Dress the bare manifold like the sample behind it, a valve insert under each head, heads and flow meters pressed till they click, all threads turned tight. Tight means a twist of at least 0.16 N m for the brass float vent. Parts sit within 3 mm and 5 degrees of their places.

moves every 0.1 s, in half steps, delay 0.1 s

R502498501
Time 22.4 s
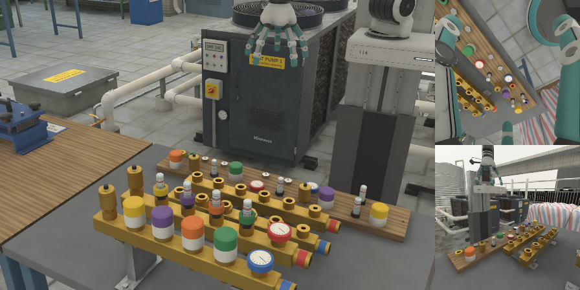C528 R546589561500600501589500455158t500410647i585472647m553573647r447573647l415472647e624476603

B502496500
B508487499
B516475497
B523464495
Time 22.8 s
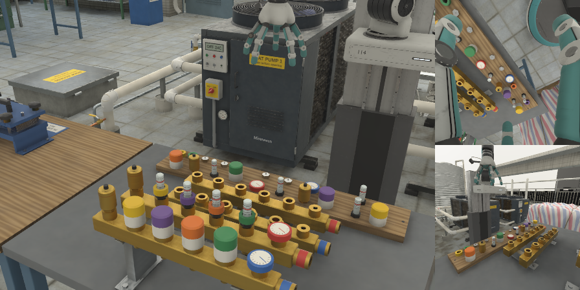C528 R541588561499600501589501454158t500410647i585472647m553573647r447573647l415472647e618476603

B527455495
B531450495
B532449494
B531451494
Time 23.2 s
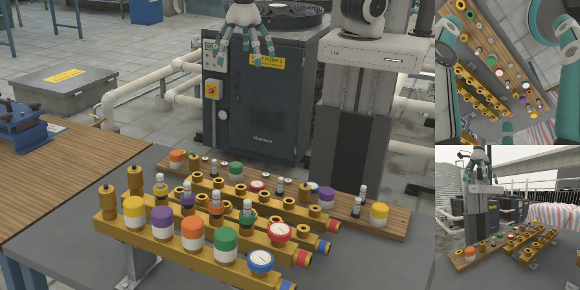C528 R514589561500600501588500453158t500410647i585472647m553573647r447573647l415472647e593476601

B527455495
B522463496
B516474497
R508496503 B509486498
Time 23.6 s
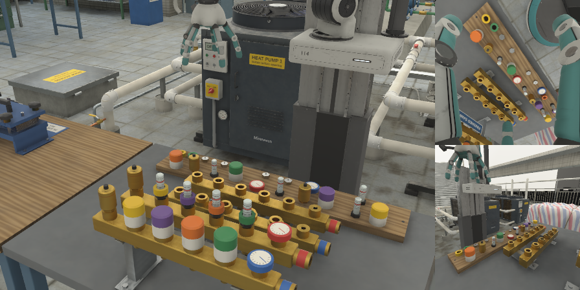C528 R493589561501600501588500452158t500410647i585472647m553573647r447573647l415472647e574476601

hold
hold
hold
hold
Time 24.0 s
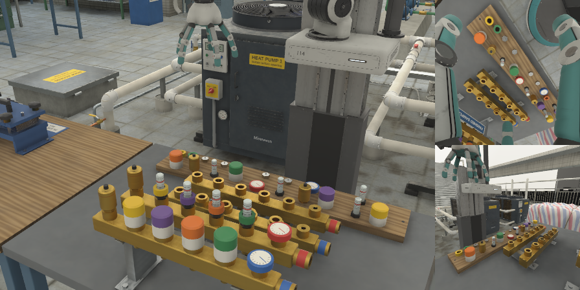C528 R494588561500600501588500452158t500410647i585472647m553573647r447573647l415472647e573476601

hold
hold
hold
hold
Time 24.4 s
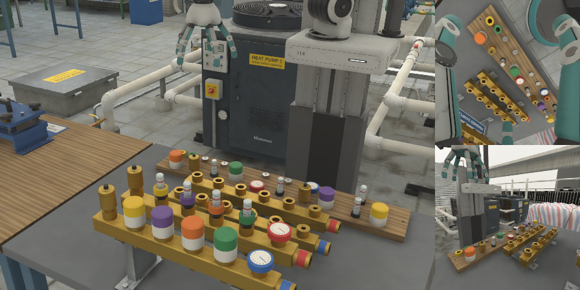C528 R493589561500600501588500452158t500410647i585472647m553573647r447573647l415472647e572476601

R507502497t500502500i498501500m499499500r501499500l502501500
R510508492t500505500i495502500m497496500r503496500l505502500
R512512489499504502500t500508500i492503500m495493500r505493500l508503500
R514512488497506501500t500510500i491503500m494492500r506492500l509503500
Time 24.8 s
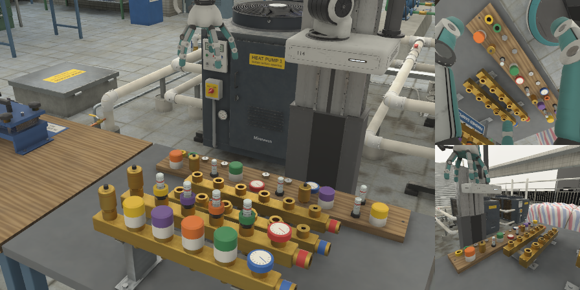C528 R495590559500600500587501451153t500415647i580474647m550569647r450569647l420474647e573476600

R516514484498510499500t500510500i490503500m494492500r506492500l510503500
R517518483500514500500t500508500i490503500m494491500r506491500l510503500
R521520480500516500500t500506500i490503500m494491500r506491500l510503500
R522522479500516500500t500505500i490503500m494491500r506491500l510503500
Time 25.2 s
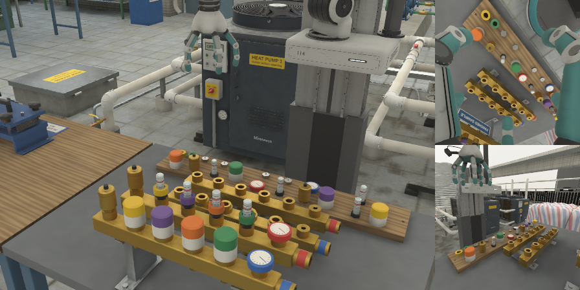C528 R498594555500600500582500443129t500426647i568478647m542558647r458558647l432478647e572476599

R523524477500516500500t500506500i490503500m494491500r506491500l510503500
R523524477500516500500t500507500i490503500m493491500r507491500l510503500
R524522476500514500500t500508500i489503500m493491500r507491500l511503500
R524522476498514499500t500508500i489504500m493491500r507491500l511504500
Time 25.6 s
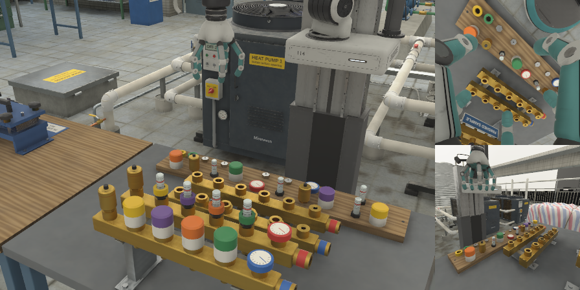C528 R503600550500600500575501433106t500434647i557481647m535548647r465548647l443481647e571477596

R523524477498516499500t500508500i489504500m493491500r507491500l511504500
R523524477500516500500t500508500i489504500m493491500r507491500l511504500
R523524477500514500500t500508500i489504500m493490500r507490500l511504500
R523524477500514500500t500509500i489504500m493490500r507490500l511504500
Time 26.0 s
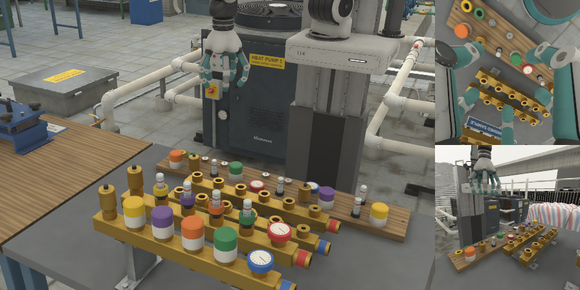C528 R508605544500600500567500425082t500444647i544486647m527537647r473537647l456486647e570478593

R523524477500516500500t500510500i488504500m493490500r507490500l512504500
R523524477498516499500t500511500i488503500m493490500r507490500l512504500
R523524477497516501500t500512500i492502500m496495500r504495500l508502500
R523524477499514502500t500512499i494502499m496495499r504495499l506502499
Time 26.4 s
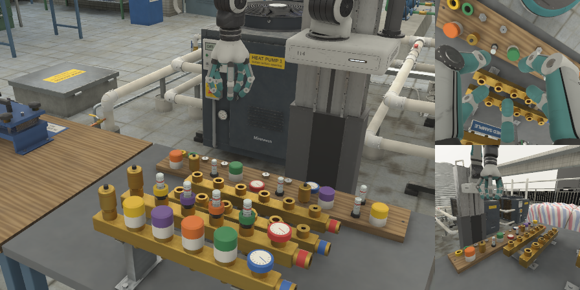C528 R513611538500600500557500418056t500457647i531490647m519526647r481526647l469490647e569479589

R523524477500514500500t500511499i496502499m497496499r503496499l504501499
R522524479500516500500t500511500
R522524479500516500500t500509497i485505494m491488494r509488494l515505494
R523524477498514499500t500499500i499500500m500499500r500499500l501500500
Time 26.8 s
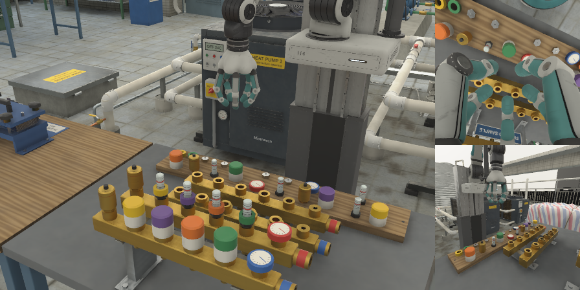C528 R518617533500600501547501412038t500471646i525492646m515521646r485521646l475492646e568481584

R523524477498514499500t500500501
R522524479500516500500t500507498i494502497m496495497r504495497l506502497
R522524479500516500500t500522489i474508484m484478484r516478484l526508484
R522524479498516499500t500500501i503499501m502503501r498503501l497499501
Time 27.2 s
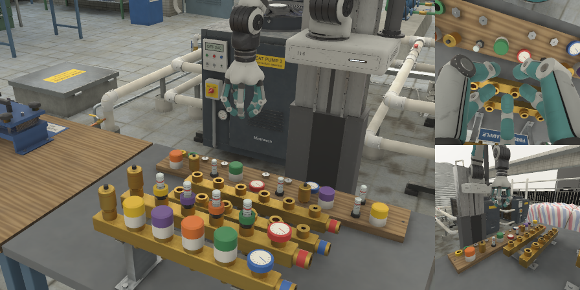C528 R523622528500600501537501407020t500479643i515495641m510513641r490513641l484495641e567483579

R520526478498516499500
R520526478500514500500t500488506r490514508
R520526478499514502500
R522524479499516502500t500499500
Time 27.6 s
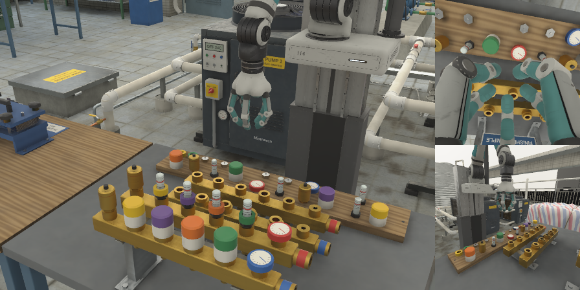C528 R527628522500600500526500404039t500472646i525492646m516522646r484522646l475492646e566486574

R520524482500516500500
R517524483498514499500
R515522486498514499500
R514518488500516500500
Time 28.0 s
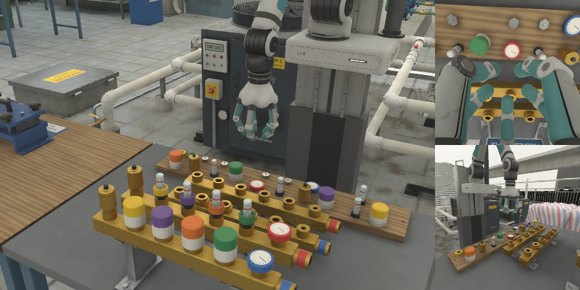C528 R531634518500600500515500401040t500472647i526491646m517523646r483523646l474491646e566489569

R511516491500516500500
R507514493498514499500
R505512496498512499500
R504510498500508500500
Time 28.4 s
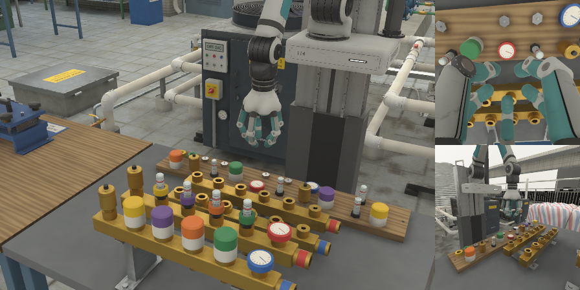C528 R533637516500600500504500400040t500472647i526491646m517523646r483523646l474491646e565491566

R502504501500504500500
hold
hold
hold
hold
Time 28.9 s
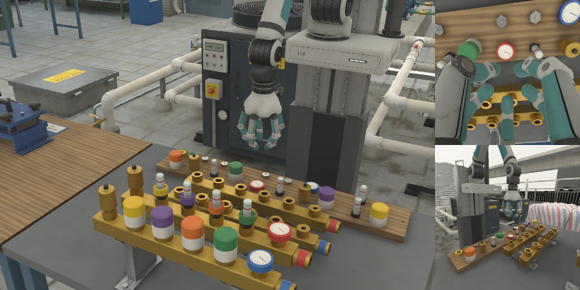C528 R534638516500600500502500400040t500472647i526491646m517523646r483523646l474491646e565492565

R499498504
hold
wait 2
R498528503t500496500i504499500m502503500r498503500l496499500
R496558502t500493500i508498500m504506500r496506500l492498500
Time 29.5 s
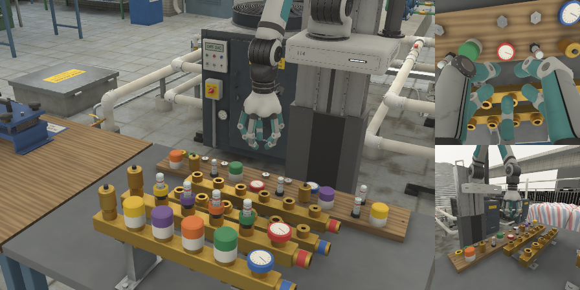C528 R533640516500600500502500400041t500471647i527491646m517523646r483523646l473491646e564493564

R496572502t500492500i508497500m505506500r495507500
R494570501t500495500
R495568504499500502500
R497566505
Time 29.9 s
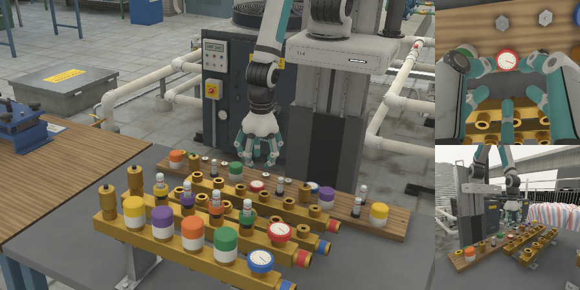C528 R532656516500600500502500400056t500464647i534489646m521529646r479529646l466489646e558503556

R498558503
R499548502
R499544502
R501542503
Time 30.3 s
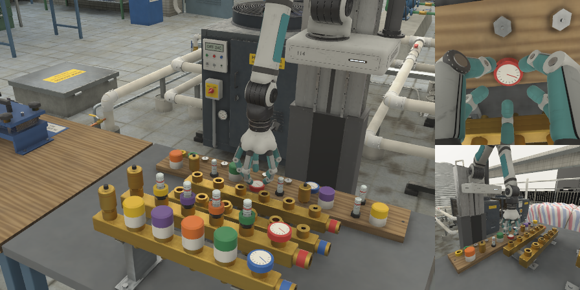C528 R532668516500600500502500400057t500464647i535488646m522529646r478530647l466489646e555512551

R501532503
R499520502
R499508502
hold
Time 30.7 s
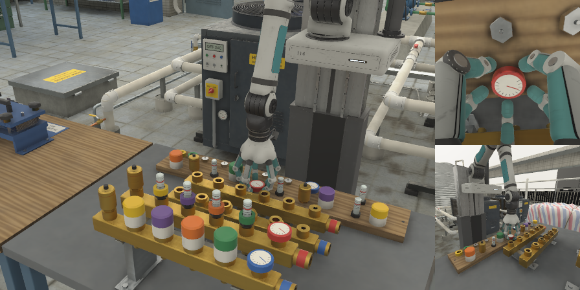C528 R532673516500600500502500400057t500464647i535488646m522529646r478530647l466489646e553516548

R501498503
hold
Rt500502500i499500500m499500500r501499500l501500500
Rt500505500i496501500m497497500r503496500l504501500
hold
Rt500505500i496502500m498497500r503496500l504501500
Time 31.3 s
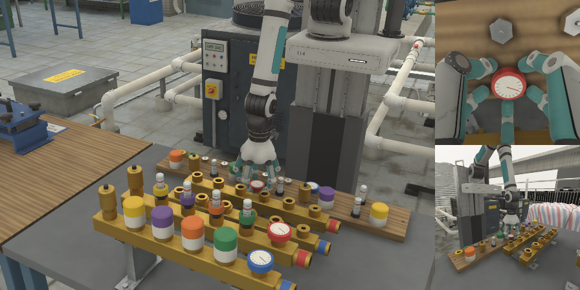C528 R532673516500600500502500400051t500467647i532489646m520527646r480527647l468490646e553516549

Rt500505500i496502500m498497500r503496500l504501500
Rt500505500i496502500m498497500r503496500l504501500
Rt500505500i496501500m498497500r503496500l504501500
Rt500500499i496501500m500501500r500499500l504501500
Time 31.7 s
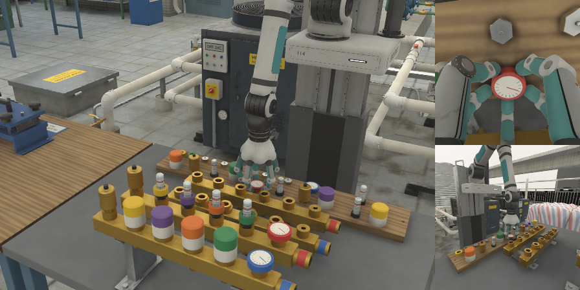C528 R532673516500600500502500400043t500472647i529491647m518525647r483524647l473491646e553516549

Rt500499499i501500500l504501500
Rt500503499i498501499m498497499r502497498l501501499
Rt500507498i493502497m495493497r506493497l506502497
Rt500508498i491503497m495492497r506492497l507502497
R501494503
R501478503
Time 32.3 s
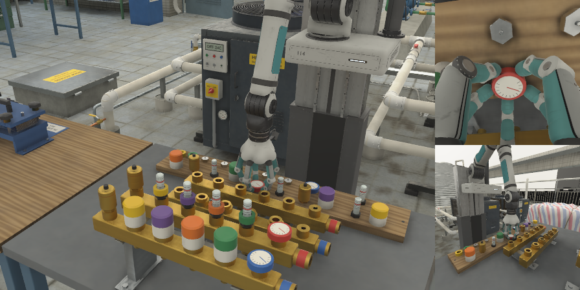C528 R532673516500600500502500400041t500473647i528491646m518525646r483523647l474492646e553515549

R500456500
R503430495
R509412487
R522408469
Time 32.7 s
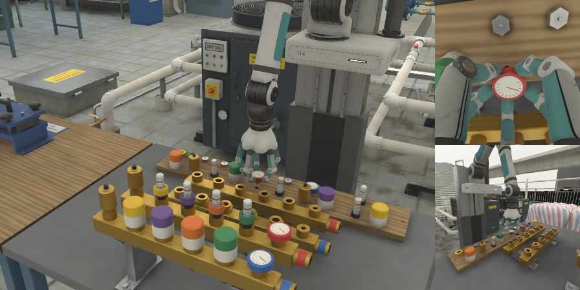C528 R533659514500600500502500400041t500473647i528491647m518525646r483523647l474492646e558505554

R534414448
R545430432
R550448421
R555468414
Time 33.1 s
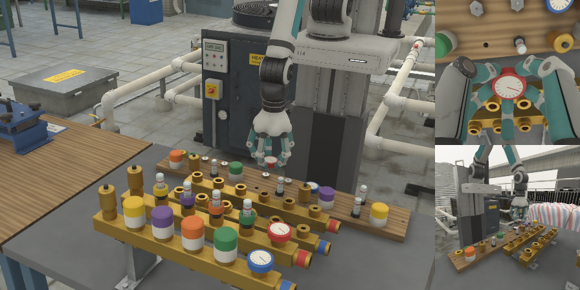C528 R542644500499600500502500400041t500473647i528491647m518525646r483523647l474492646e568499555

R556480410
R558492409
R557500411
R554510416
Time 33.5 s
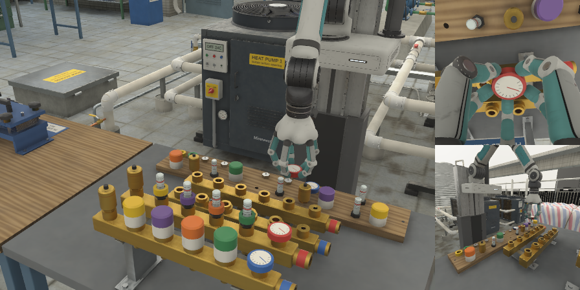C528 R555642480499600501502501400041t500473647i528491647m518525646r483523647l474492646e575504547

R549516422
R536522442
R522524464
R510514485
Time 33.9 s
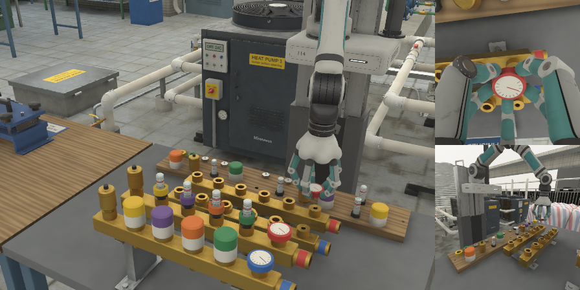C528 R563647466499600501502501400041t500473647i528491647m518525646r483523647l474492646e579514539

hold
Rt500507497m495494497r505492496l505502498
hold
R499500502t500508496i491503496m494492496r506490495l507503497
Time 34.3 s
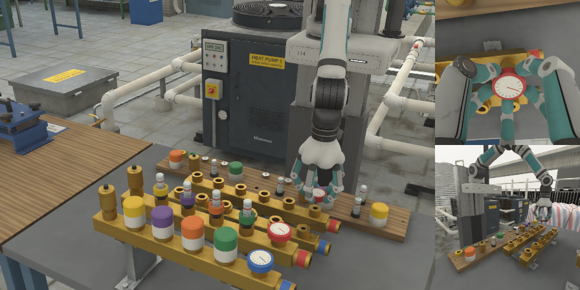C528 R564648466499600500502500400041t500473647i528491647m517525646r483523647l474492646e579514538

R498506503t500512495i486504494m491488494r509486493l512504494
R498514503i485505493m491487494r510486492l513504494
R499516504t500512495
R499516504
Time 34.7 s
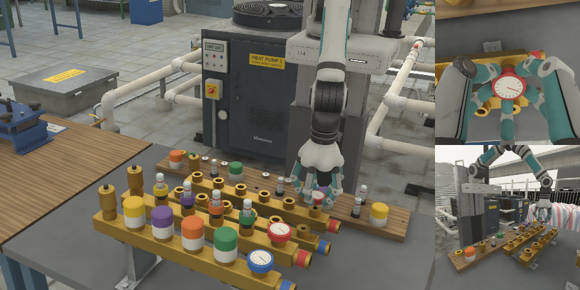C528 R563651466499600500502500400040t500473646i528492646m517525646r483522646l475492646e579516537

R499518504
R498522503
R499520502
R499516502
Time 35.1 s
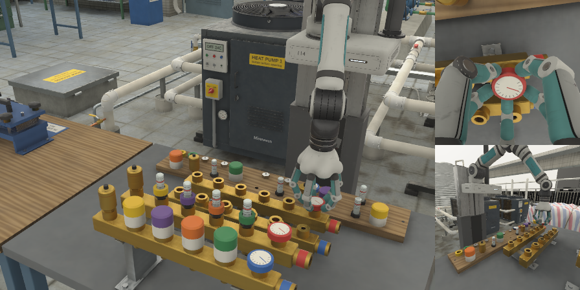C528 R563655466500600500502500400040t500473646i528492646m517525646r483522646l475492646e579519536

hold
R499504504
hold
Ri486504494l512505495
R499498502
hold
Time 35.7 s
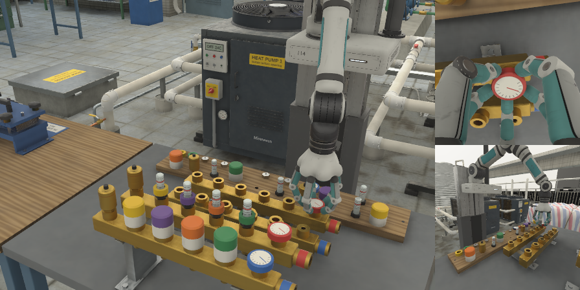C528 R563656466499600500502500400040t500473646i527491646m517525646r483522646l475492646e579519536

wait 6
Rm492488494r509487493l511505495
R499500504t500506498i493502498m496494498r504494497l505502498
R499504504500498500500t500499500i500500501m500500501r500500501l501500500
Ri501500500m500501500r500501500l499500500
Rt500499500l499500500
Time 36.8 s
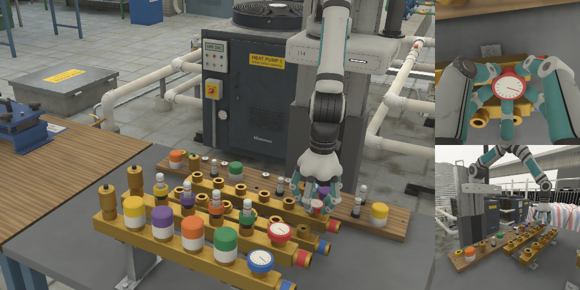C528 R563656466499600500503500400043t500472647i529491647m517526647r482523647l474491646e579519536

Rt500499500i501500499m501500499r500500499l499500500
Rt500498500m501501500r499501500l498499500
R499500504498502499500t500494500i505498500m504504500r497504500l495498500
R501494503t500494500i506498500m504505500r496505500l494498500
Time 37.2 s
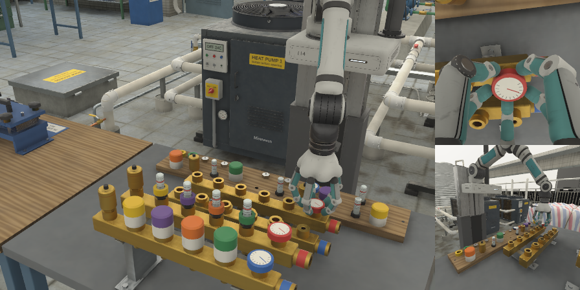C528 R563657466500600500503500400046t500470647i530491646m518527646r482524647l472491646e579520535

R499472504500500500500i504498500m503503500r498504500
R500448510i501499500m501500500r499502500
R499432533
R500434563m499498500l499500500
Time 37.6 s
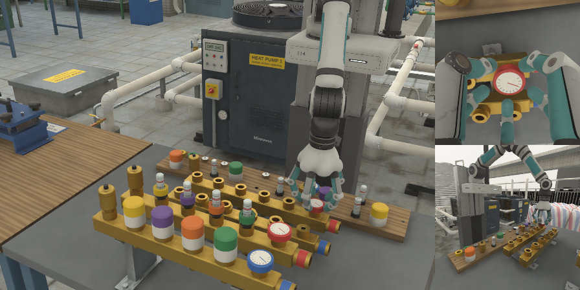C528 R564649467500600500503500400056t500465647i534489646m522530646r479529647l467489646e579512540

R502458589
R501490603
R500516602
R500530590
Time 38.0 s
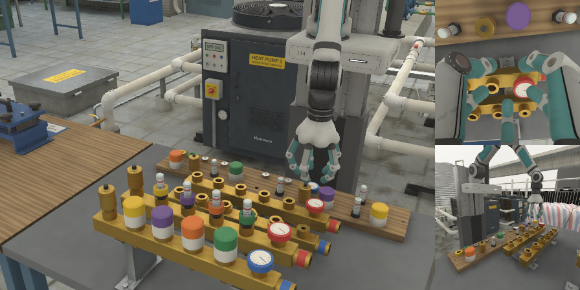C528 R564643486500600499503499400054t500465647i534489646m521529646r479529647l466489646e579500550

R500536566
R500534542
R500520522
hold
